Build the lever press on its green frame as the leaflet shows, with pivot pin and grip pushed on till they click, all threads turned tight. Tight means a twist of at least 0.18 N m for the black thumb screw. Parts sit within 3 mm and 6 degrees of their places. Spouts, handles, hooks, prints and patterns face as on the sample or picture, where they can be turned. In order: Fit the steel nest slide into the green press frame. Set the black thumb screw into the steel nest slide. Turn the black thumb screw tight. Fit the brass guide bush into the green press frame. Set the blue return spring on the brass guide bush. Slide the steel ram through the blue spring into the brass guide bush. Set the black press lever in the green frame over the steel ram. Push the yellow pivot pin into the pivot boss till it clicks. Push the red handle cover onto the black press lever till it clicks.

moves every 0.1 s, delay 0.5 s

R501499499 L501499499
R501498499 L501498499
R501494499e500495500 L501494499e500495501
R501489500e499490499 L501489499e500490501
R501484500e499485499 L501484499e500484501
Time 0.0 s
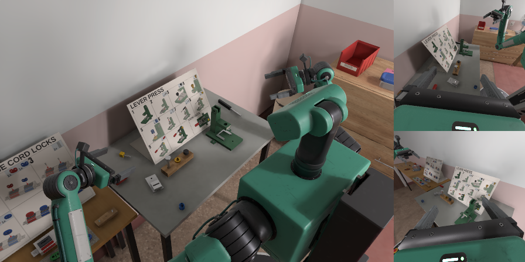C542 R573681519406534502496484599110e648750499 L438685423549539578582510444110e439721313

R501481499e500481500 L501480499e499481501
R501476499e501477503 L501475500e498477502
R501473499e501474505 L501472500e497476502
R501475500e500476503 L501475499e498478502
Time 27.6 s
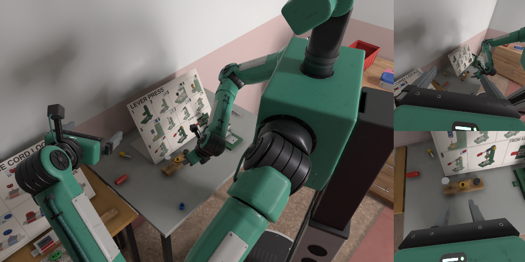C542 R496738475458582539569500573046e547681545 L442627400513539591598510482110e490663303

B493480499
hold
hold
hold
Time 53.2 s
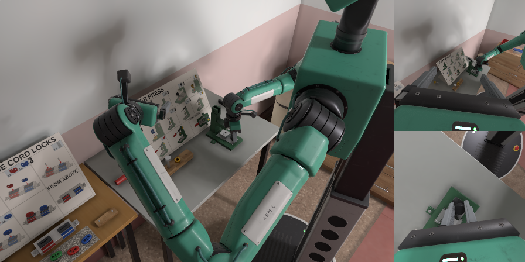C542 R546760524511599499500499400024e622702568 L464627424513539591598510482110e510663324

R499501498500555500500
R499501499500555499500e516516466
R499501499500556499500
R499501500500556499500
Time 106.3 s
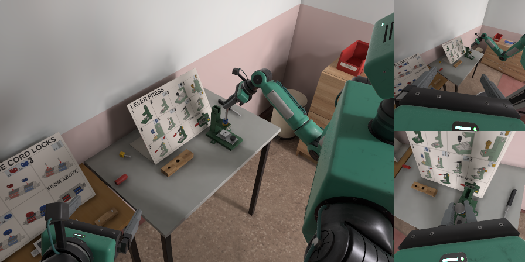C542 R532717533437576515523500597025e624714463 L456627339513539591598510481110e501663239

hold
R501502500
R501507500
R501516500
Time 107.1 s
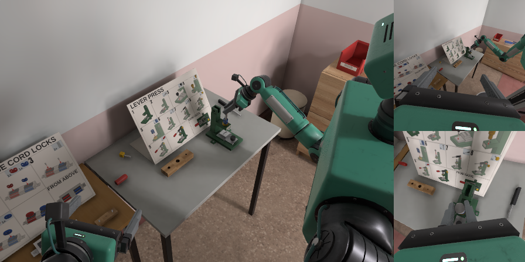C542 R532724533437576515523500597025e625715460 L456627339513539591598510481110e501663239

R501505500
R501501500
hold
hold
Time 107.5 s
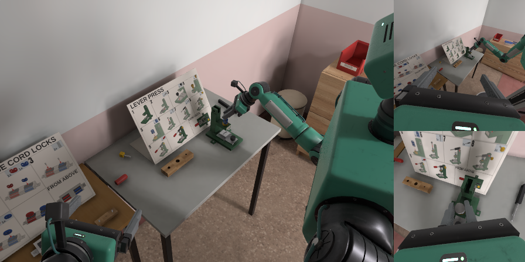C542 R532732533437576515523500597025e625716458 L456627340513539591598510481110e501663239

R501501500500500500510
hold
hold
hold
R502497499
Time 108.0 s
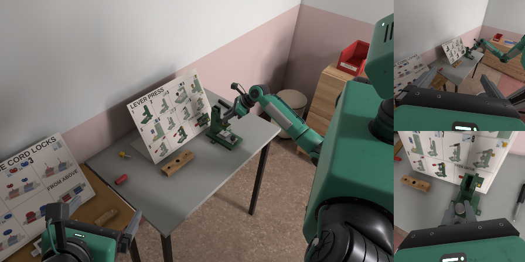C542 R532734533437576515524500597025e625717457 L456627339513539591598510481110e501663239

R505495499
R510490499
R516483500500501500500e512498503
R524481507500505501495
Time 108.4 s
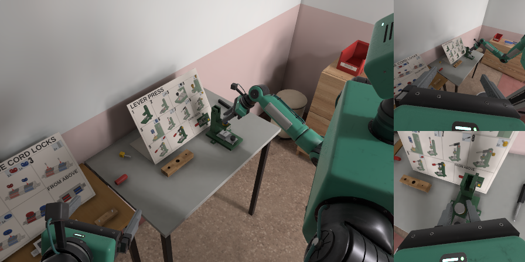C542 R532734533437576515523500597035e625717457 L456627339513539591598510481110e501663239

R532484519500511501500
R535491534501517502500
R533501546501521502500
R524514553501522502500e489499505
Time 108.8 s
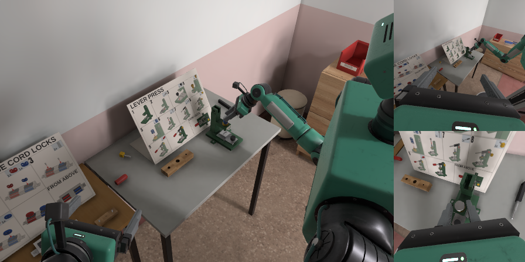C542 R536731533437576516524500597035e628716457 L456627339514539591598510481110e501663239

R510525556501519502500e480498511
R499534557502516501500e472496517
R493539557502515501500e466494521
R491538554501514500500e464490523
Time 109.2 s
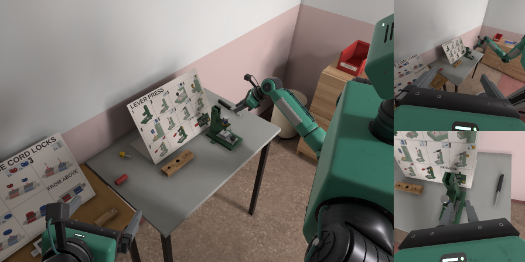C542 R549727546440575530545500589030e630716456 L456627339513539591598510481110e501663239

R491536549501512500500e464487525
R492528540502510500500e470487522
R495519526501507500500
R498509513501504500500
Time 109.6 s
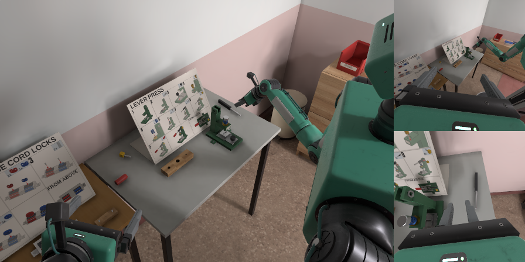C542 R551740570448573545565500576030e620715463 L456627340513539591598510481110e501663239

R500503505
hold
hold
hold
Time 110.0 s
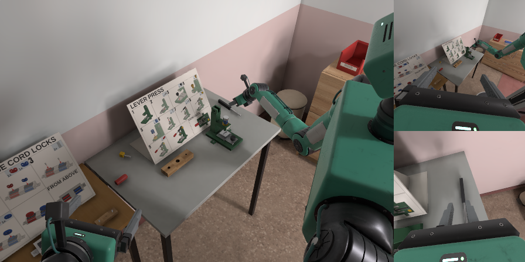C542 R548752587455572552576500565030e609710472 L456627340513539591598510481110e501663239

hold
R499502501
R498505503
R496510507500501500500
R494513510
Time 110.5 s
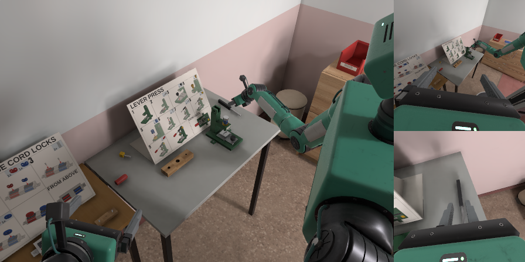C542 R548753588455572553576500564030e607709472 L456627339513539591598510481110e501663239

R493514511500501500500
R493513509
R494512507
R495510506
R497507504
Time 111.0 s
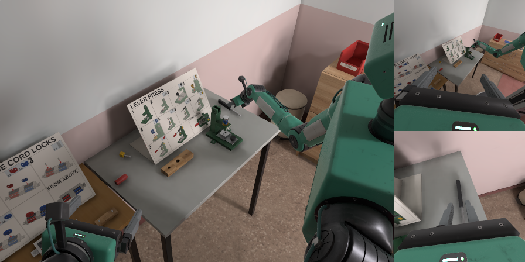C542 R546757590456572554577500564030e604707475 L456627339513539591598510481110e501663239

R498504503
hold
hold
hold
